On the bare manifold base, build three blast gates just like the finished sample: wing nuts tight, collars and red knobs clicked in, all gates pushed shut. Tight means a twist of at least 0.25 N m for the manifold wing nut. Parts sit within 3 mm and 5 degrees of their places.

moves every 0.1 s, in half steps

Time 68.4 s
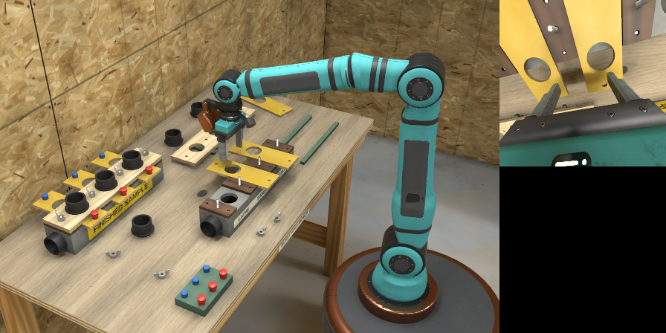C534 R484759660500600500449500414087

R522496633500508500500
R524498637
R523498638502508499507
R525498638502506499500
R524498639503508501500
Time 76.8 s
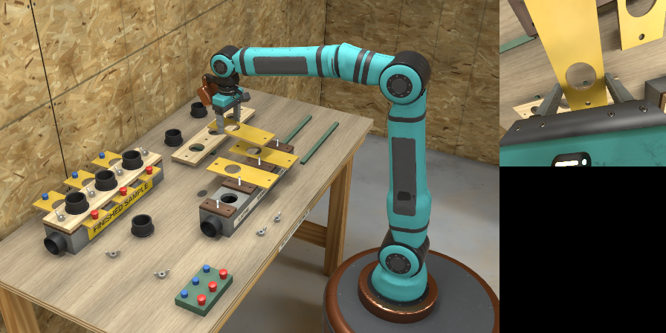C534 R481751682500600501444501417077

R471498365498494501500
R472498365
R474496364498494501500
R473496363497494499500
R472496364497494499500
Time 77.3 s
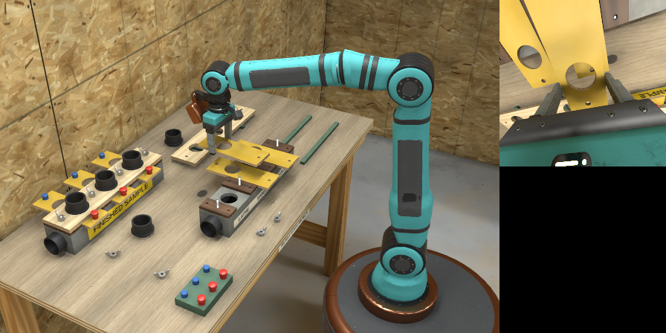C534 R475751654500600501447500415077

R470498365499494498500
R471502368500494500500
R472510372498494501500
R476526389
R482540409497496499500
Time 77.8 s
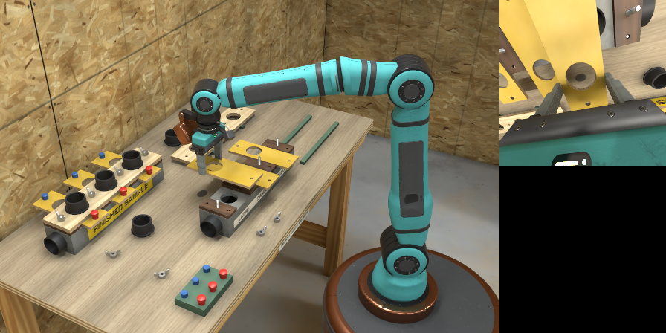C534 R469753626500600501451501413077

R487542441
R493536467
R499520487
hold
hold
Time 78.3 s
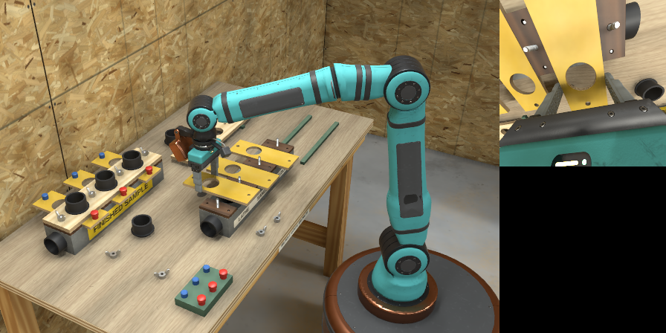C534 R467760618500600500452500412077

hold
hold
hold
hold
R503498505
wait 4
R503504501
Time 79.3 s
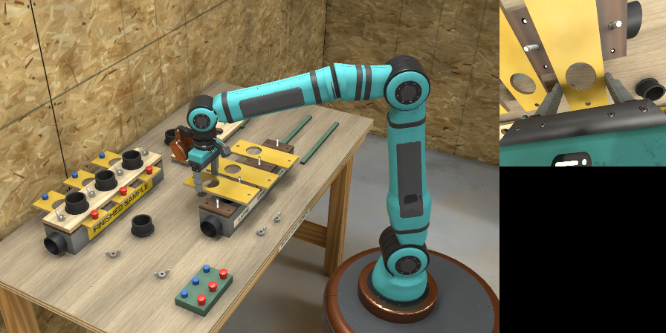C534 R467760619500600500452500412077

R504512503
R504520503498502501500
R503522501
R503520501
R503518501
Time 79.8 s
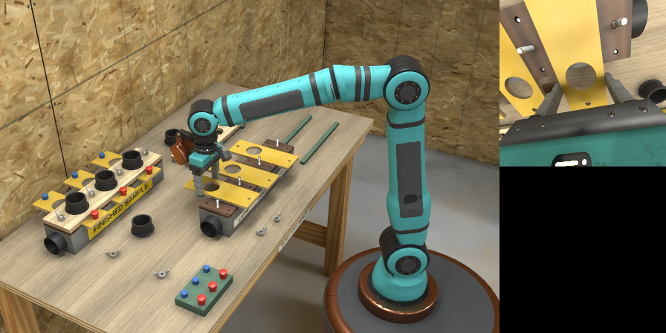C534 R467765619500600499451499413077

R503514501
R503510501
hold
hold
hold
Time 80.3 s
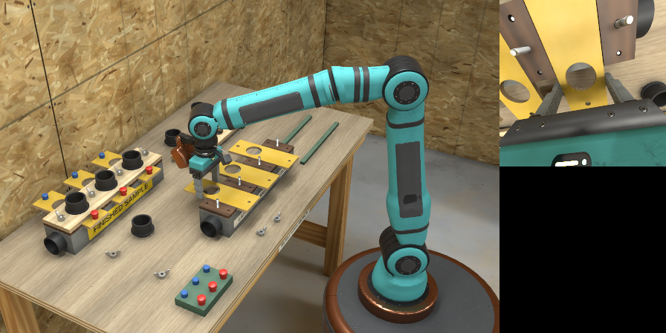C534 R467767619500600499451500413077

R503498501501500502510
hold
hold
hold
R501492502
R501484502
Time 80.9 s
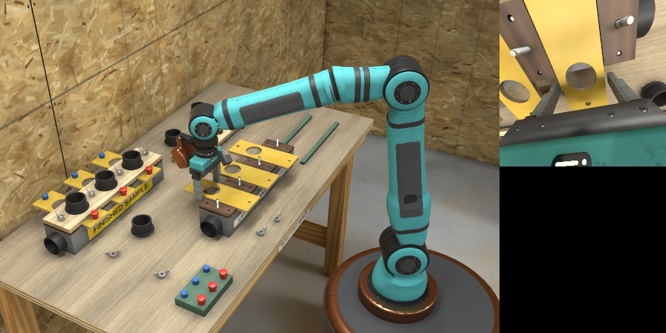C534 R467767619499600500451500413087

R502468508500496500500
R503452521500490500500
R502446545500480500500
R503454573500470500500
R501468600500458500500
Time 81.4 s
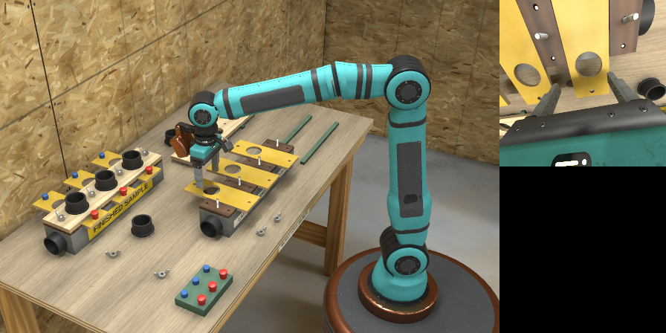C534 R467759625500600500460500409087

R502482624500450500500
R503492635500444500500
R503498643500442500500
R504498644502440500522
R504498644502440502500
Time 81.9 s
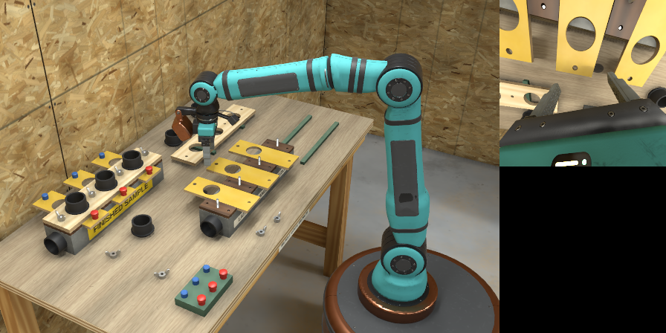C534 R467757653500600499498499400098

R505498644502440502500
R504498643502440502500
R504498642502440500500
R503498643502440500500
R501502642502440501500
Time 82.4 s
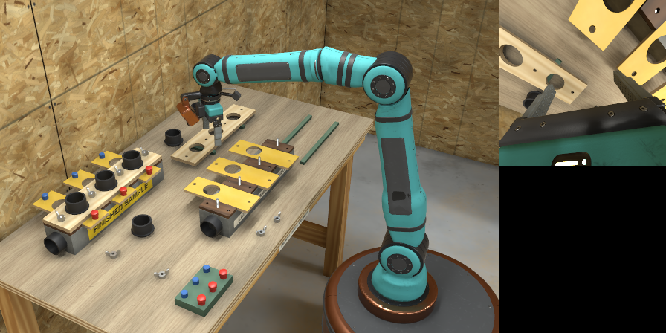C534 R467757683500600499541499409109

R502508641502440501500
R501526641503440499500
R503544638503442499500
R503564629503446500500
R503574615501452501500
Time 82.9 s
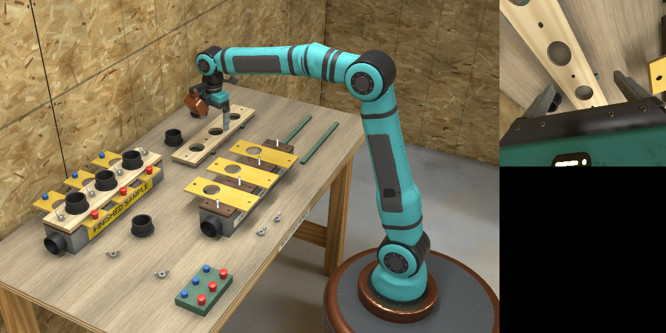C534 R467763712500600500576500435109

R503568592501460502500
R502554566500472500500
R502532539502482499500
R501514518
hold
